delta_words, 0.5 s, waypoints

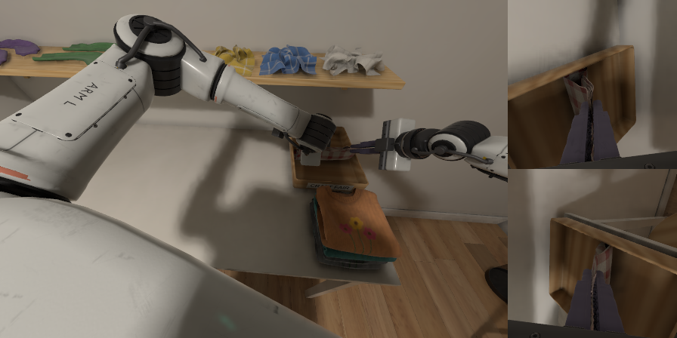R 347 392 428, -15 71 69, -7 69 -72, 4. L 191 392 441, 27 71 65, 7 -69 72, 5. Base. Head 24 49. Camera 1279, 0 76 65, 100 0 0

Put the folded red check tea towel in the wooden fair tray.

R left 3 down 29 near 25 tipnear 12 tipleft 1 close 3 L left 2 down 29 near 26 tipnear 12 tipleft 1 close 1 B500500500
